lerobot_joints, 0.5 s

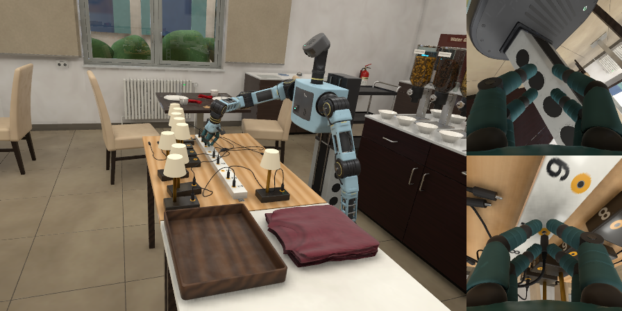R joints 68 25 -71 78 51 -100 18, 565 -173 865, 14 -28 -95, 87 49 -1, 4, tips 18 -10 131, 19 10 131, -19 11 131, -19 -11 131. L joints -6 33 -97 33 7 51 -146, -26 224 473, -10 -77 -63, 66 -53 53, 17, tips 19 17 131, 19 -17 131, -19 -16 131, -19 17 131. Torso joints 667. Base. Camera 966 1540 1465, -29 -89 -36, -96 28 7
{"right_j1.pos": 67.7, "right_j2.pos": 24.7, "right_j3.pos": -71.5, "right_j4.pos": 78.1, "right_j5.pos": 51.2, "right_j6.pos": -100.3, "right_j7.pos": 18.1, "right_grip.pos": 4, "right_thumb_x.pos": 18.4, "right_thumb_y.pos": -9.9, "right_thumb_z.pos": 131.0, "right_index_x.pos": 18.6, "right_index_y.pos": 10.4, "right_index_z.pos": 131.3, "right_middle_x.pos": -18.6, "right_middle_y.pos": 10.8, "right_middle_z.pos": 131.3, "right_ring_x.pos": -18.6, "right_ring_y.pos": -10.7, "right_ring_z.pos": 131.4, "left_j1.pos": -5.6, "left_j2.pos": 33.0, "left_j3.pos": -97.3, "left_j4.pos": 32.7, "left_j5.pos": 6.7, "left_j6.pos": 50.6, "left_j7.pos": -146.0, "left_grip.pos": 15, "left_thumb_x.pos": 18.6, "left_thumb_y.pos": 16.8, "left_thumb_z.pos": 131.2, "left_index_x.pos": 18.6, "left_index_y.pos": -16.6, "left_index_z.pos": 131.1, "left_middle_x.pos": -18.6, "left_middle_y.pos": -16.4, "left_middle_z.pos": 131.0, "left_ring_x.pos": -18.6, "left_ring_y.pos": 16.7, "left_ring_z.pos": 131.1, "t1.pos": 667.1, "forward.pos": 0.0, "left.pos": 0.0, "turn_left.pos": 0.0}

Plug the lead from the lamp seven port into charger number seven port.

{"right_j1.pos": 67.2, "right_j2.pos": 24.7, "right_j3.pos": -71.7, "right_j4.pos": 77.9, "right_j5.pos": 50.9, "right_j6.pos": -99.8, "right_j7.pos": 18.1, "right_grip.pos": 3, "right_thumb_x.pos": 18.3, "right_thumb_y.pos": -9.8, "right_thumb_z.pos": 131.6, "right_index_x.pos": 18.6, "right_index_y.pos": 10.5, "right_index_z.pos": 131.3, "right_middle_x.pos": -18.6, "right_middle_y.pos": 11.0, "right_middle_z.pos": 130.4, "right_ring_x.pos": -18.6, "right_ring_y.pos": -10.9, "right_ring_z.pos": 130.6, "left_j1.pos": -5.6, "left_j2.pos": 33.0, "left_j3.pos": -97.3, "left_j4.pos": 32.7, "left_j5.pos": 6.7, "left_j6.pos": 50.6, "left_j7.pos": -145.9, "left_grip.pos": 16, "left_thumb_x.pos": 18.6, "left_thumb_y.pos": 16.4, "left_thumb_z.pos": 130.7, "left_index_x.pos": 18.6, "left_index_y.pos": -17.2, "left_index_z.pos": 130.6, "left_middle_x.pos": -18.6, "left_middle_y.pos": -16.8, "left_middle_z.pos": 131.1, "left_ring_x.pos": -18.6, "left_ring_y.pos": 16.5, "left_ring_z.pos": 131.1, "t1.pos": 667.1, "forward.pos": 0.2, "left.pos": 0.1, "turn_left.pos": 0.0}
